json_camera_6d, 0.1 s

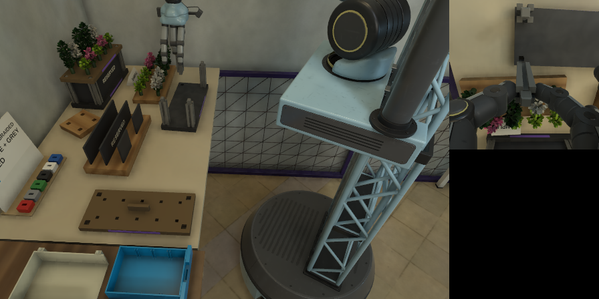R -183 -399 1168, -1 74 68, -12 67 -73, 17, tips 0 -20 175, 30 95 177, 0 20 177, -30 95 176. Base. Camera 1521, 0 -71 -70
{"arm": {"position": [-0.183, -0.399, 1.168], "rotation": [0.993, 0.088, -0.081, -0.119, 0.670, -0.733], "gripper": 0.017, "thumb": [0.000, -0.020, 0.175], "index": [0.030, 0.095, 0.177], "middle": [0.000, 0.020, 0.177], "ring": [-0.030, 0.095, 0.176]}, "base": [0.000, 0.000, 0.000]}

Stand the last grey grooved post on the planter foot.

{"arm": {"position": [-0.183, -0.375, 1.192], "rotation": [0.993, 0.090, -0.081, -0.121, 0.674, -0.729], "gripper": 0.002, "thumb": [0.000, -0.001, 0.167], "index": [0.030, 0.095, 0.177], "middle": [0.000, -0.009, 0.164], "ring": [-0.030, 0.095, 0.176]}, "base": [0.000, 0.000, 0.000]}
